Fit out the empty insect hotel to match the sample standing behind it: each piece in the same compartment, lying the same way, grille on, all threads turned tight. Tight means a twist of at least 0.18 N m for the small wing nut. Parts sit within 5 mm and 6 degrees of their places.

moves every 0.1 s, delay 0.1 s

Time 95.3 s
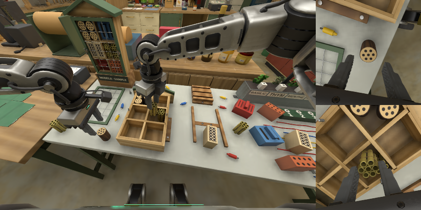C548 R494583322500600500560500580035e562511305 L442587299500600500494500400050e379515268 E500549

R500507502 L500506500
R501515503 L500512500
R501520503 L500518500
R500520503 L501522500
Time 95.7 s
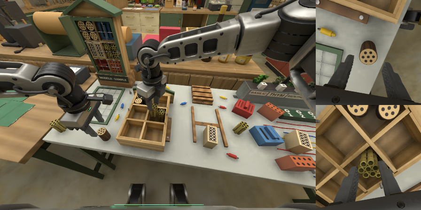C548 R494587323500600500560500580035e561512305 L442591299500600500494500400050e380516269 E500549

R500516503 L500519500
R500511501 L500513500
R500505500 L500506500
hold
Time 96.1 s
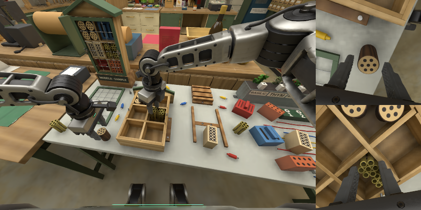C548 R494593324500600500560500580035e560516306 L442598299500600500494500400050e380519271 E500549

hold
R500500500500500500510 L500500500500500500479
hold
hold
hold
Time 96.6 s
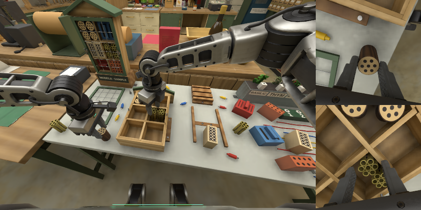C548 R494593324500600500560500580045e560516306 L442598299500600500494500400035e380519271 E500549

hold
L500500500500500500492
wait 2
R501493500 L500494500
R503486498500499500540 L500487500
R515481493500497500540 L500476500
